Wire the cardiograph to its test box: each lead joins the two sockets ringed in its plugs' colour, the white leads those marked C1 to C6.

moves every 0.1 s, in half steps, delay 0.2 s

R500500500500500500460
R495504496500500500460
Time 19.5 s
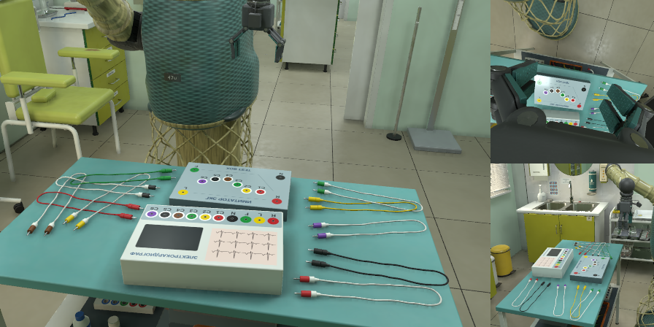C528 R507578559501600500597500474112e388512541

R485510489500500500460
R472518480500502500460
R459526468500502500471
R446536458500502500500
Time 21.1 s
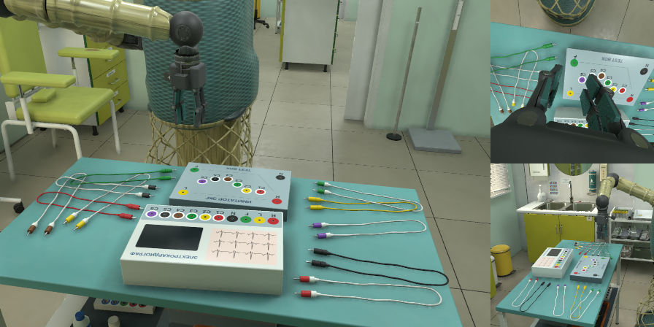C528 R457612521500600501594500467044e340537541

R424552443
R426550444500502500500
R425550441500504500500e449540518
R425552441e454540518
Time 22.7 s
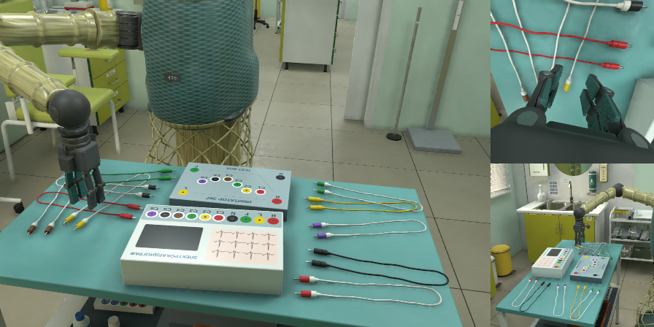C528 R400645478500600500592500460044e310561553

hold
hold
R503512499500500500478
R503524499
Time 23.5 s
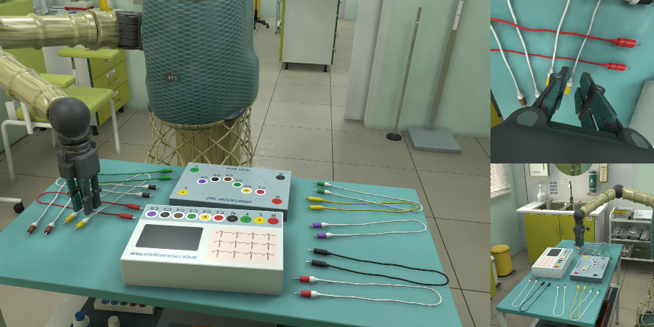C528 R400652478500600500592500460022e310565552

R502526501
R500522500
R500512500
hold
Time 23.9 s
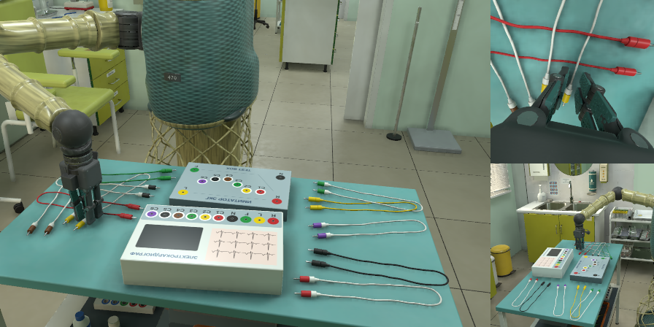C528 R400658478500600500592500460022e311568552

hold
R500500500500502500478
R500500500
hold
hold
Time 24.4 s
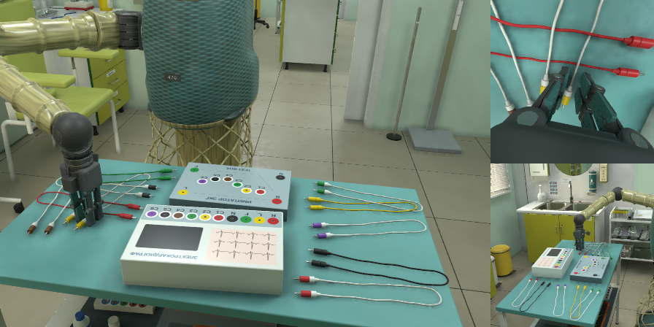C528 R400658478500600500591500459012e311568552

hold
hold
R501486498
R500472496
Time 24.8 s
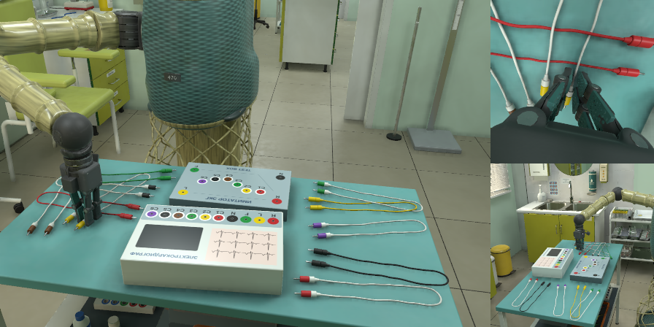C528 R400658478500600500591500459012e311568552

R498460480500498500500
R497454460
R496448436500496500500
R494444420499496502500
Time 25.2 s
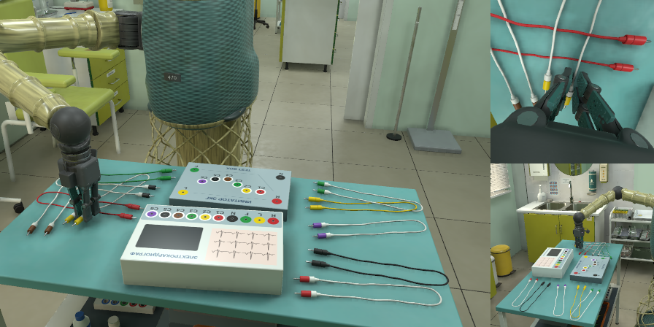C528 R399652475500600500592500460012e312565551

R493444411499496502500
R495442407499496502500
R502440410499496502500
R514438413497496501500
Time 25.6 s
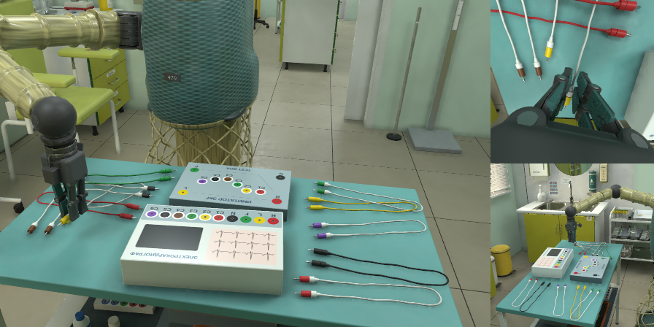C528 R398640457500600501593500462012e322561545

R528436416497496501500
R540434423497496501500
R554436431
R564436438498498499500
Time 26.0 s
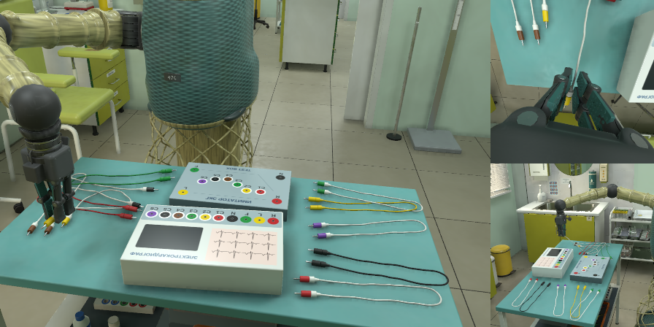C528 R401626438500600501594500465012e338557536

R576440447
R583442456500498500500
R589448467502498501500
R596454477504500500500
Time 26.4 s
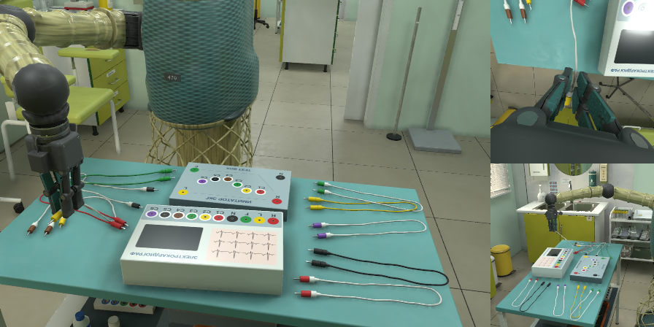C528 R418611424501600501594500467012e360554529

R603462492507500499500
R605472507510500497500
R606484522512500496500
R605494534515502495500
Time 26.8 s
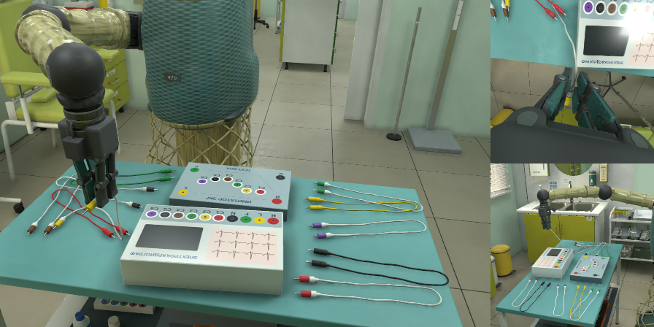C528 R440603422502600507594500467012e384553525

R601502544516502493500
R596504550518500492500
R592508560521500491500
R587512566523502492500
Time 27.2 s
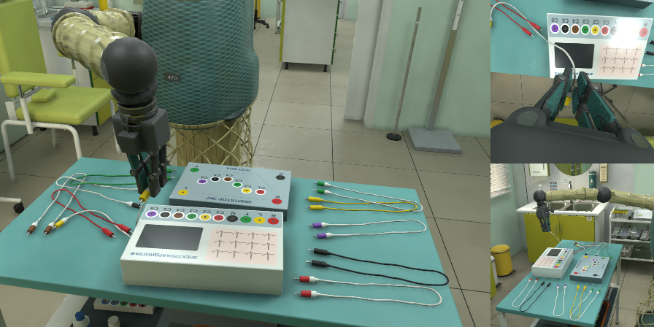C528 R459602429506598517594500466012e399555524

R578518573525502491500
R571520581531500489500
R559524589533500488500
R550528594533500488500
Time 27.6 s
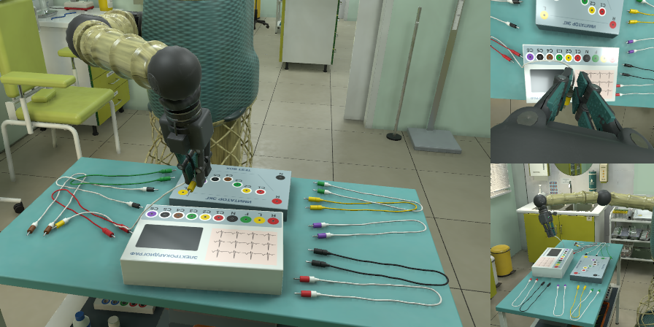C528 R478605444512593534594500466012e403561524

R542530597536500487500
R536530601536500487500
R532532602538500487500
R532532602538500487500
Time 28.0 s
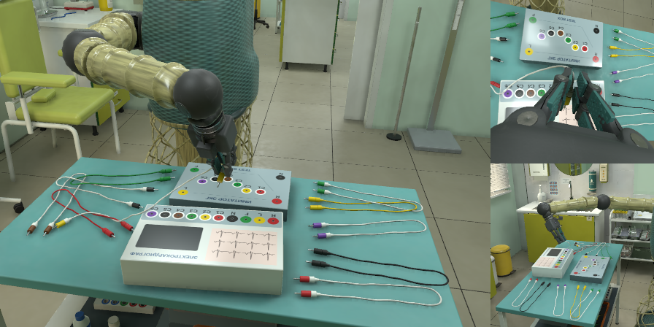C528 R489611465520581555594500466012e396571522

R530534601538500485500
R531534599536502487500
R526536589531502489500e472574506
R522540574525500491500e482560506
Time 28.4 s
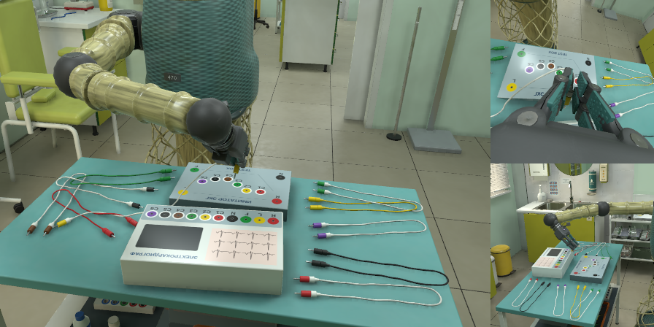C528 R496618486527562574594500466012e389588522

R517548553518500494500e491556507
R511552537e491548507
R505542519503500497500e493530506
R501528509e497518503
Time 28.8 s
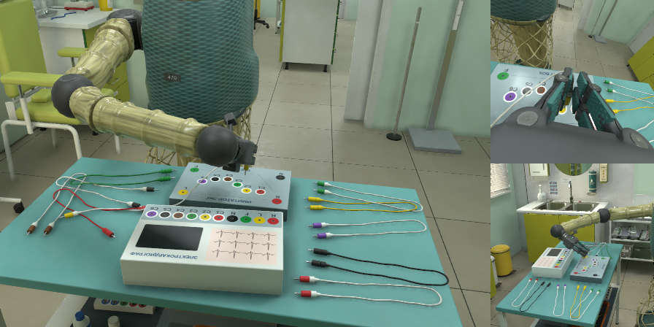C528 R501629501530548583594500466012e386600524

R501514503
hold
hold
hold
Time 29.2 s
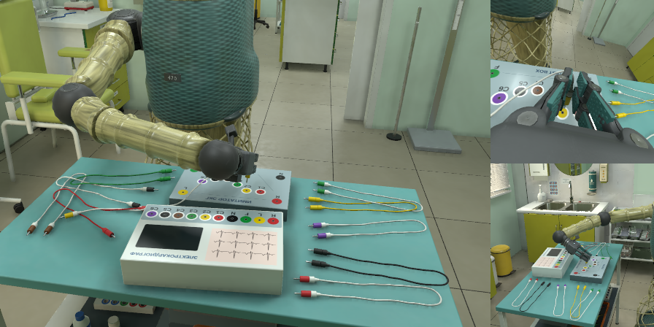C528 R501633502530547583594500466012e386602524

R499508497
R498518495
R500520496
R501516498
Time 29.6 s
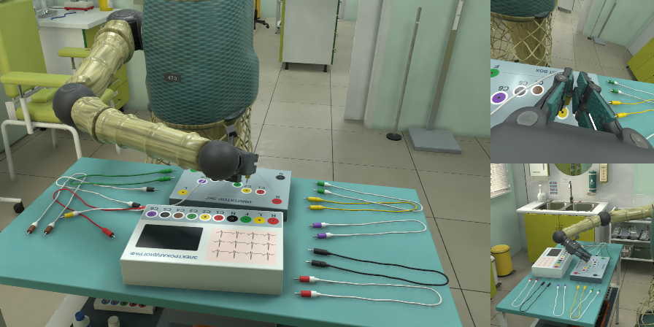C528 R501635502530547583594500466012e386603524

R502512501
R502510501
R501508503
R501508503
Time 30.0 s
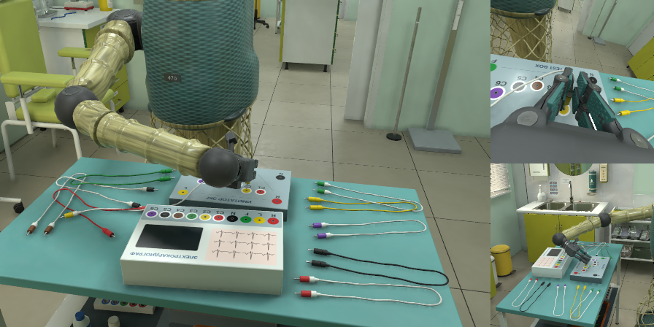C528 R501637502530547583594500466012e387605524

R499506502
R500506500
R502506501
R502506501
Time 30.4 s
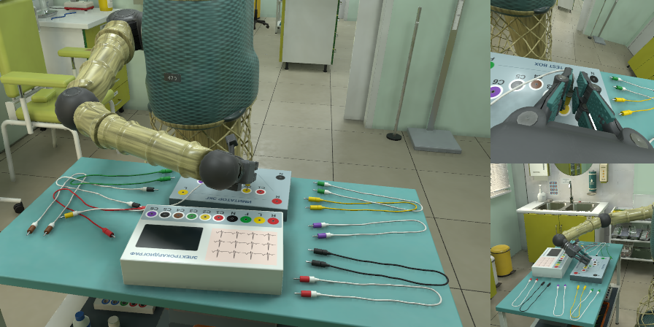C528 R501639502530547583594500466012e387605525

R501506498
R500506496
R497506492497500501500
R496504488495500502500
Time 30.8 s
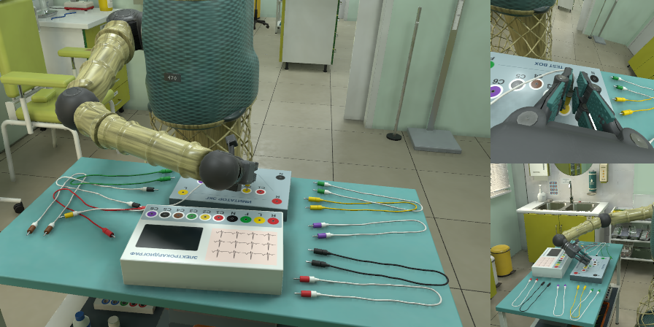C528 R501639502530547583594500466012e387605525

R495504485493502501500
R495504485492502503500
R495504485492500503500
R496506488493500501500
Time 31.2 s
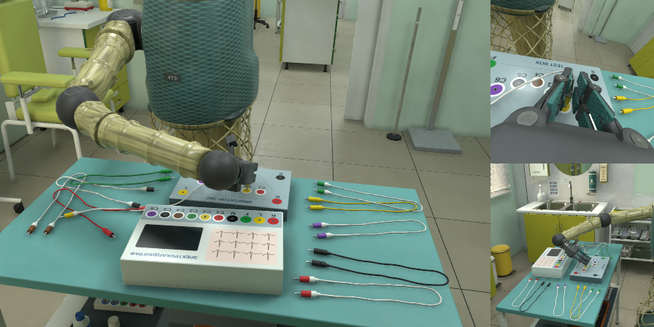C528 R501639500530549582594500466013e387604524

R497506490495500502500
R497504490495500502500
hold
hold
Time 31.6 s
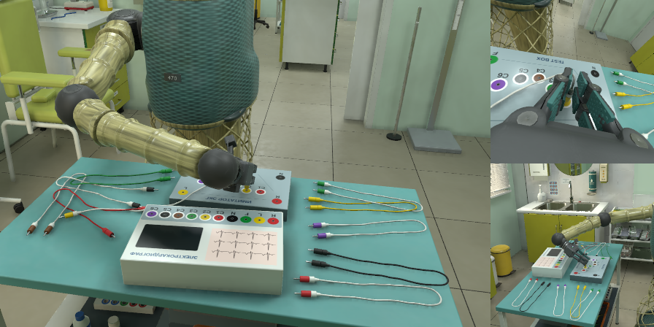C528 R500639499529552581594501466012e388603524

R498502495
hold
hold
R498504495
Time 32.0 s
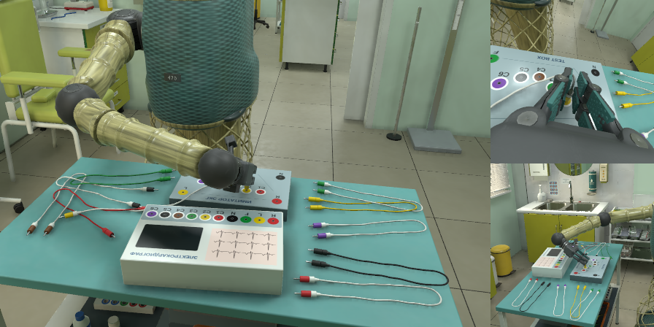C528 R500640499529552580594500466012e388603524

R499508497
R501512498
R500514500
R500516500
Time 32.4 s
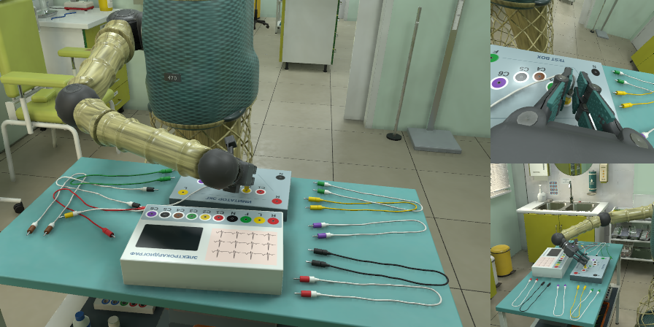C528 R500640499529552580594500466012e388603524

R500516500
R500514500
R502516501
hold
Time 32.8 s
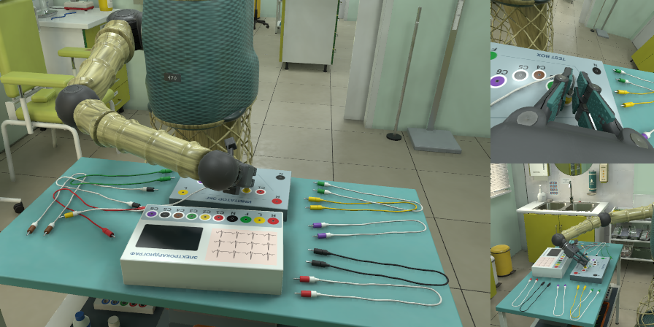C528 R500641499529553580594500466012e388603524

hold
R500510500
R500502500
R500500500
R500498500
hold
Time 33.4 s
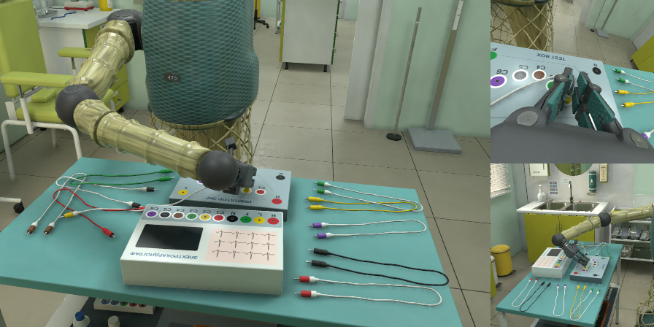C528 R500641499529553580594500466012e388603524

R500500500500500500510
R500502500500500500507
hold
hold
R500498500
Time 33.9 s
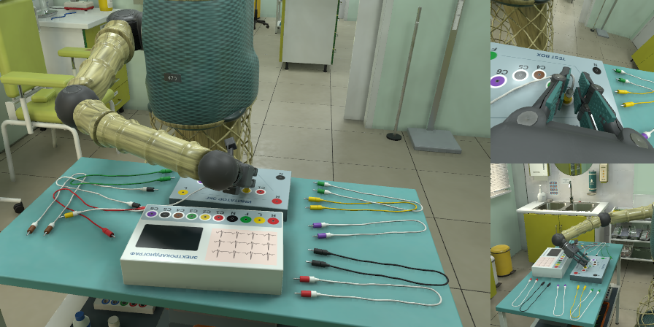C528 R500641499529553580594500466022e387603524

R498490495
R495478485
R491464475498500499500
R486454471497500501500
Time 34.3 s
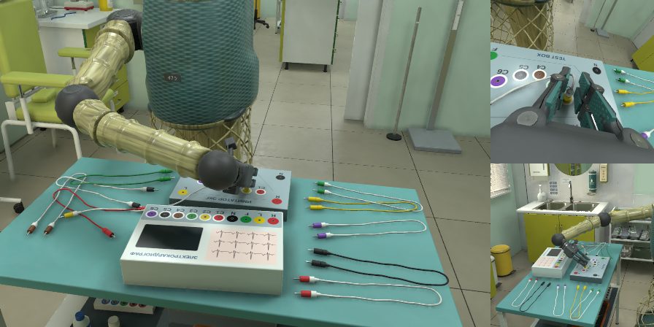C528 R500640498529553580594500466019e388602524

R481444477492500503500
R478440485488500504525
R463454491485500505500
R444476494484502507500
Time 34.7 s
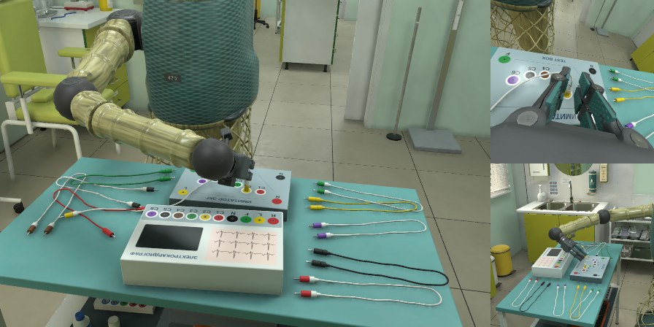C528 R496629492528556578594500466019e386593523

R422494494482502508500e419464508
R405500494480500507500e406464513
R395502493477500508500
R391506492477500510500
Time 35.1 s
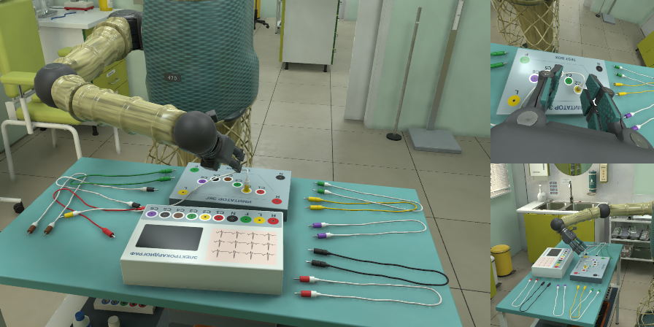C528 R483625491526568569594500465044e369585524

R390504489474500511500
R391504492475502509500
R391504492477502510500
R391506492477500510500
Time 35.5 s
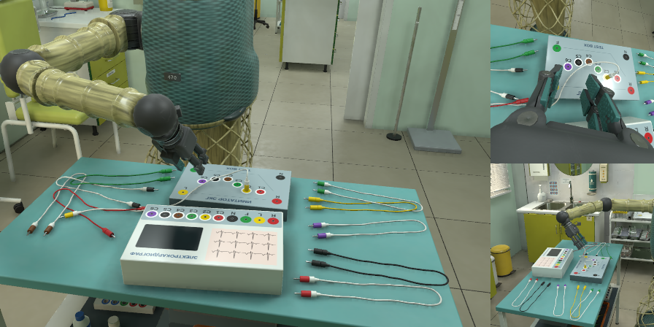C528 R456626489521582553593499464044e348578530

R389504491476500512500
R391502492476500512500
R391506492475500509500
R392510490475500509500
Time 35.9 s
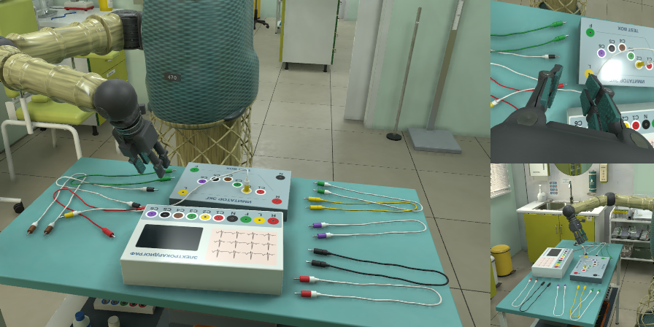C528 R432627487515592537593500463044e329572539

R393520491476502512500
R397530492476502512500
R406544492474500511500
R416552494477500510500e443512548
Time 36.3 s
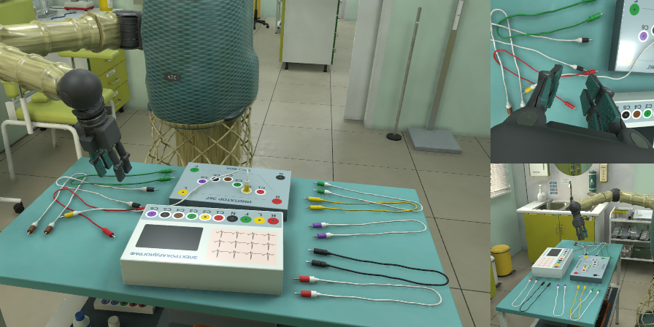C528 R411630486509597521593500462044e312569551

R433552494481502509500e456520538
R450544495484502508500
R467530497489500506500
R478522500492500503500
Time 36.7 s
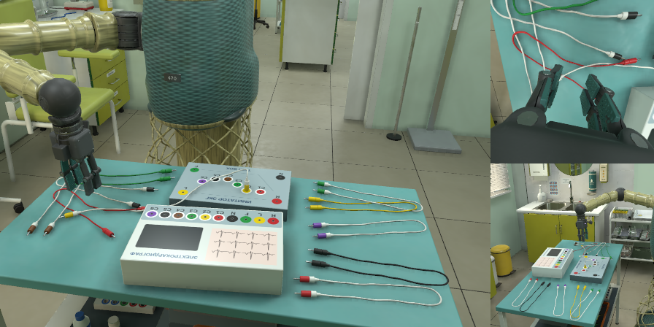C528 R394641484502600505592500462044e302572560

hold
hold
hold
hold
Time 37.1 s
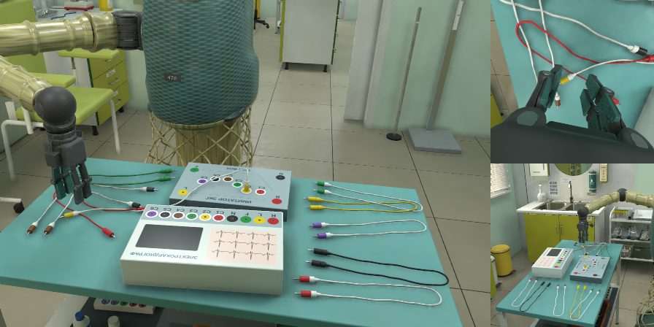C528 R390645484500600500592500462044e300573561

R503500503500506500500
R506500507500516500500
R510500513500526500500
R515500517500536500500
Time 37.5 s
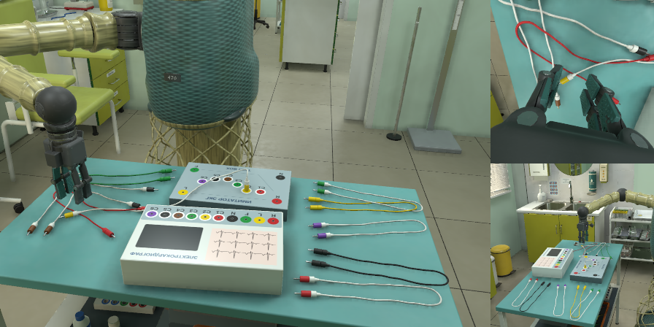C528 R391645484500600500591500458044e300572561

R517500522500546500500
R521500524500554500500e503502497
R522500526500558500500e503504497
R524500527500560500500e501504498
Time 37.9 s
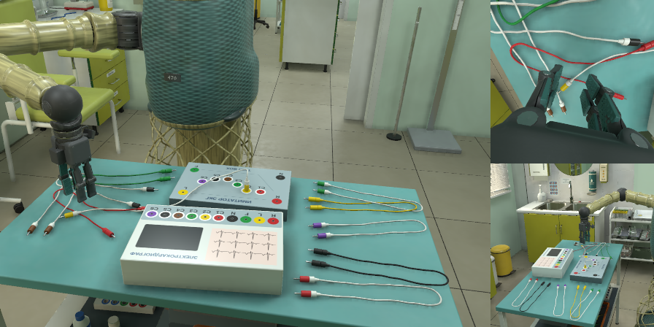C528 R394645488500600500575500433044e300572561

R523498529500562500500
R523500529500562500500
R523502529501562498500
R524500527501560498500
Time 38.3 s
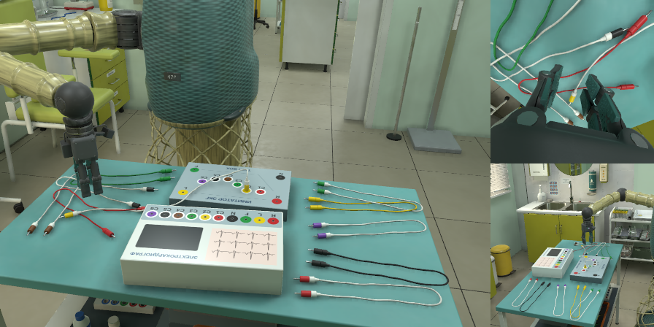C528 R399645494500600499537500407044e300572561

R524498527500560500500e507500494
R524498527500562500500e507504494
R524500527500562500500
R523500529501560498500
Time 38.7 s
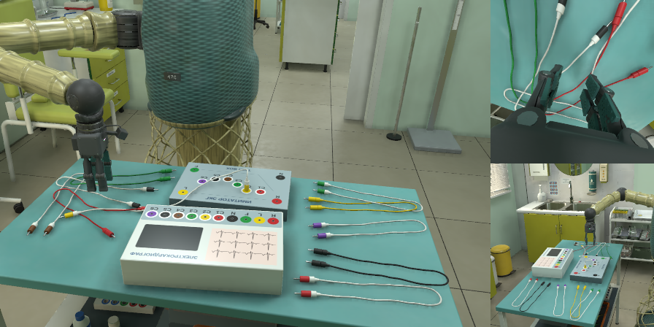C528 R404645500500600499492499400044e301571560

R523500529501562498500
R524500527502562501500
R524500527502560501500e507500492
R524500527500560500500e504506495
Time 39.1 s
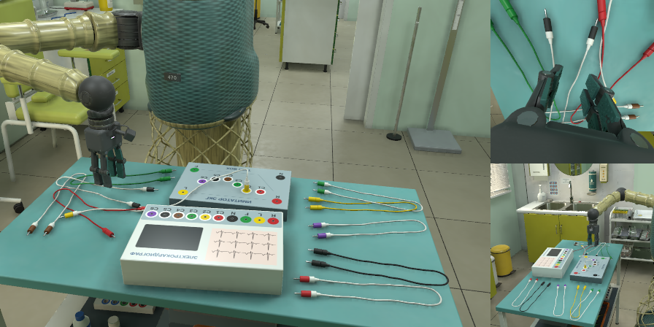C528 R409645506500600500448500414044e303570559

R523500529500562500500e507506492
R524498527500562500500
R524500527500562500500
R524502527500560500500
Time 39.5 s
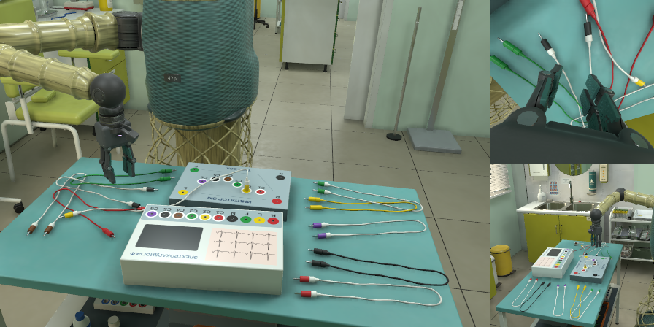C528 R414645512500600500416500446044e304570557

R523500529500560500500e510502491
R523498529500562500500e507504492
R524498527501562498500e509500493
R524500527501562498500e510502491
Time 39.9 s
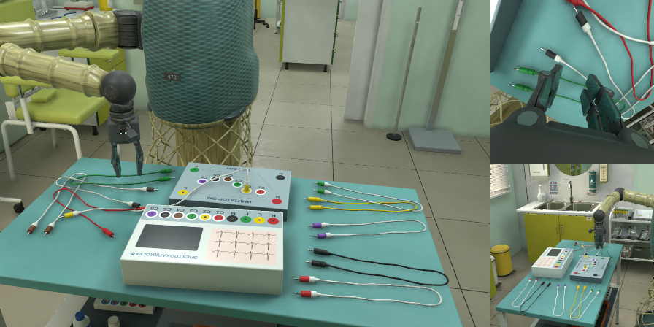C528 R419645518500600500401500489044e306571555

R524502527500560500500e513504488
R524500527500560500500e513500488
R523500529500560500500e511500489
R521498528500562500500e515496489
